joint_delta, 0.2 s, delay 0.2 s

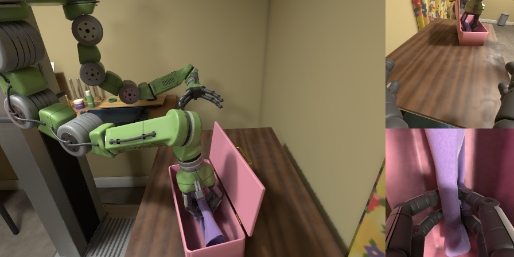R joints 15 -2 57 52 142 124 -73, 559 -305 29, 15 4 -99, -95 -27 -16, 2, tips 18 -12 144, 18 5 144, -18 8 145, -18 -8 144. L joints 26 -8 46 67 118 -128 57, 523 151 130, 29 -89 -34, -95 -31 0, 126, tips 18 88 137, 18 -88 138, -18 -88 138, -18 88 138. Torso joints 648. Base. Camera 607 -758 512, -12 88 -47, 99 10 -7

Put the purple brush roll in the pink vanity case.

R500499503500497504498531t500489503i500519503m500515502r500483502 L500499501501501499501500t500500499i500499500m500500499r500500499 B500500500
